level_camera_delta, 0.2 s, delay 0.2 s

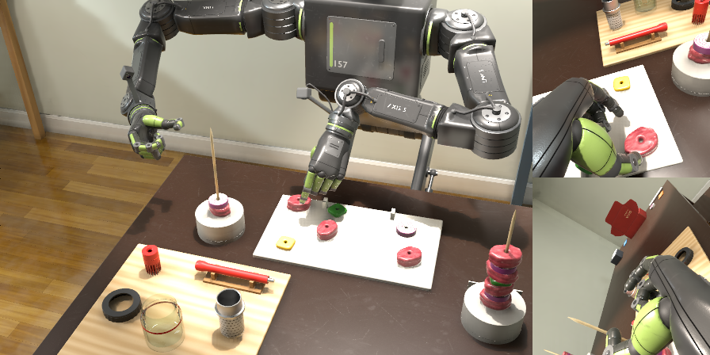R -233 706 1128, 83 -13 -54, -53 6 -84, 34, tips 16 13 109, 15 81 110, 7 43 74, -10 40 66, -21 39 60. L 44 851 1123, -38 92 7, 19 0 98, 33, tips 15 -14 124, 15 -79 125, 7 -44 74, -10 -40 66, -21 -39 59. Base. Camera 917, -3 59 81, 100 5 0

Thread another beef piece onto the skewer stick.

R500500500500500500499t500501501i500500500m500500499r500500499l500500499 L509510506500500499499t500500500i500500500m500500500r500500500l500500500 B500500500
